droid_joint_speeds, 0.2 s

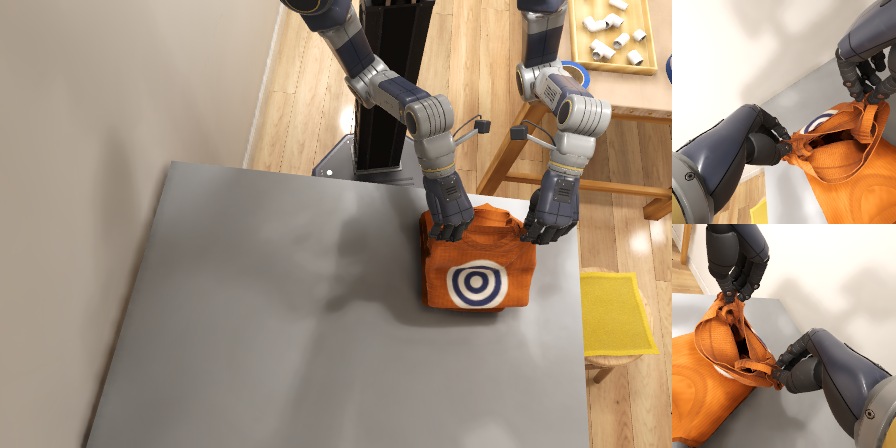R joints -73 27 46 107 -25 -77 -2, 475 19 982, 18 -1 -98, 94 30 17, 0, tips 18 39 124, 21 54 126, 4 51 125, -13 47 122, -28 49 109. L joints 50 21 -52 113 27 -77 2, 497 168 984, 15 -16 -97, -96 22 -19, 0, tips 15 -45 124, 20 -59 125, 1 -53 125, -13 -49 122, -27 -51 110. Torso joints 640. Base. Camera 818 -230 1890, -39 3 -92, 11 99 -1

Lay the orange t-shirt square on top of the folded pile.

[-0.20, -0.28, 0.01, 0.09, 0.00, 0.10, 0.26, 1.00, 0.000, 0.000, 0.000, 0.000, 0.000, 0.000, 0.000, 0.000, 0.000, 0.000, 0.000, 0.000, 0.000, 0.000, 0.000, 0.22, -0.37, -0.06, 0.12, -0.10, 0.08, -0.30, 1.00, 0.000, 0.000, 0.000, 0.000, 0.000, 0.000, 0.000, 0.000, 0.000, 0.000, 0.000, 0.000, 0.000, 0.000, 0.000, 0.000, 0.000, 0.000, 0.00]
